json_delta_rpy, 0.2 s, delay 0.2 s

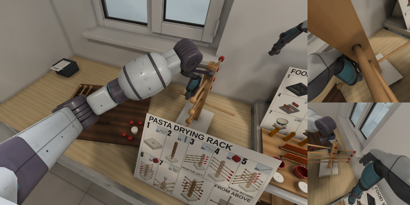R 715 -287 423, 0 1 -100, 78 62 0, 119, tips 21 -14 152, 30 130 153, 6 130 155. L 735 6 168, -21 6 -98, -93 28 21, 5, tips 21 -44 153, 34 -70 154, 9 -69 154. Base. Head 17 48. Camera 189 22 686, 64 19 -74, 29 -96 0

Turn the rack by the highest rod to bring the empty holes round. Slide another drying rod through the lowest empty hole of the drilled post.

{"left": {"grip": 0.07, "thumb": {"thumb_x": 0.1, "thumb_y": 1.0, "thumb_z": 0.3}}}
